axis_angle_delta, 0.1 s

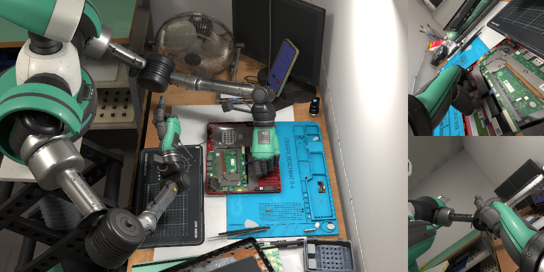R 256 36 212, -70 71 8, 65 58 49, 0, tips 54 100 77, 23 46 56, 5 45 53, -12 42 46, -29 41 43. L 555 -10 10, 0 1 -100, 6 100 1, 1, tips 18 -35 106, 18 -59 108, 7 -43 74, -10 -40 65, -21 -39 59. Base. Camera 439 -1183 1246, -2 73 -68, 100 -3 -6

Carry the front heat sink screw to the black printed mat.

right position: -0.5 0.0 -1.4; rotation: 0.13 -0.99 0.00 2.1; thumb: 0.1 0.0 0.0; index: -0.1 0.2 -0.1; middle: 0.0 0.2 -0.1; ring: 0.0 0.2 -0.1; little: 0.0 0.1 0.0
left position: -0.1 0.1 -0.6; rotation: 0.90 0.43 0.11 0.5; gripper: 0.3; index: -0.1 -0.3 0.3; middle: 0.0 0.0 0.1; ring: 0.0 0.0 0.0; little: 0.1 0.1 -0.1
base: 0.0 0.0 0.0
